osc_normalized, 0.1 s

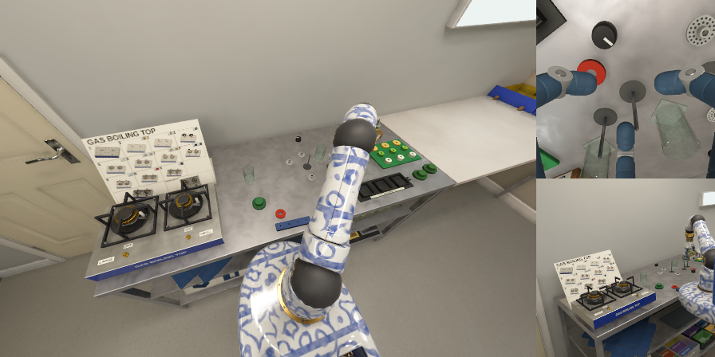R 496 -395 982, -1 3 -100, 89 46 1, 54, tips 0 -35 136, 31 17 137, -30 18 136. Base. Camera 13 128 1596, 61 -19 -77, -31 -95 0

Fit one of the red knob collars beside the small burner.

[0.001, -0.109, -0.099, -0.011, -0.004, -0.042, 0.24, 0.000, 0.000, 0.000, 0.000, 0.000, 0.000, 0.000, 0.000, 0.000, 0.000, 0.000, 0.000]
